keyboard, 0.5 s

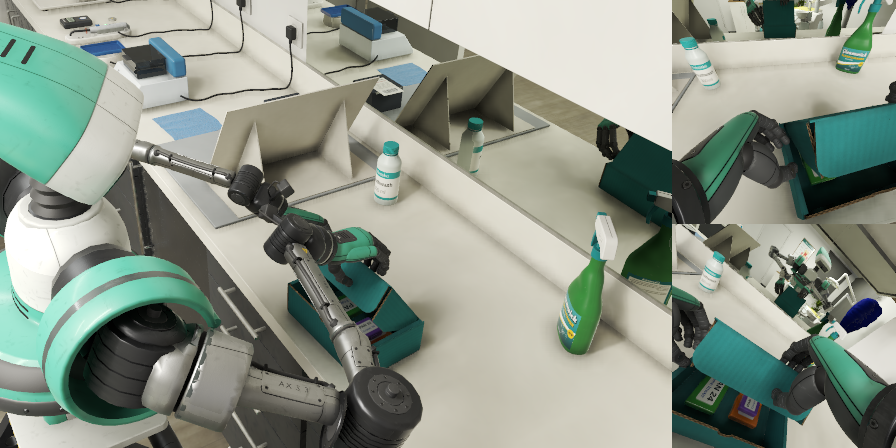R 80 782 962, 27 94 20, 76 -34 56, 36, tips 13 21 123, 22 72 125, 4 73 124, -12 76 121, -27 71 109. L 13 868 1089, 33 82 -47, -75 -7 -65, 31, tips 15 -24 124, 20 -69 125, 4 -70 125, -12 -71 121, -27 -72 109. Base. Camera 956, 3 58 82, 100 -5 0

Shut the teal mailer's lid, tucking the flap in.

R> a22 f46 s16 i13 l17 x3 thumb 8 -8 2 index 0 1 1 middle 0 -3 1 L> z5 index 0 -2 1
